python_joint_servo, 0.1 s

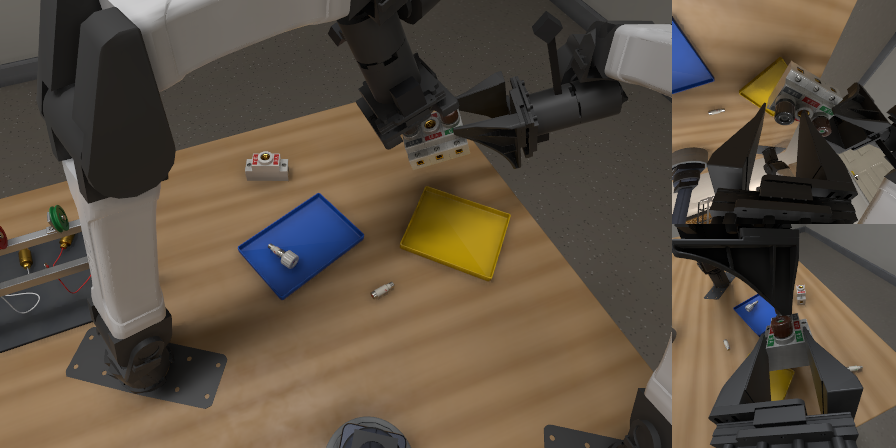R joints 12 35 81 67 21 80, 419 -42 973, -22 91 -36, 96 27 10, 45. L joints 37 18 77 68 72 -108, 401 25 966, 5 -42 -91, 51 -77 38, 42. Camera -72 20 1400, 55 12 -83, 21 -98 0
right.servo_j([0.217, 0.618, 1.406, 1.178, 0.367, 1.396])
right.gripper.move(0.045)
left.servo_j([0.650, 0.306, 1.340, 1.185, 1.260, -1.891])
left.gripper.move(0.042)

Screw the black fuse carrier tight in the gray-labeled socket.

right.gripper.move(0.035)
left.servo_j([0.645, 0.309, 1.335, 1.166, 1.241, -1.728])
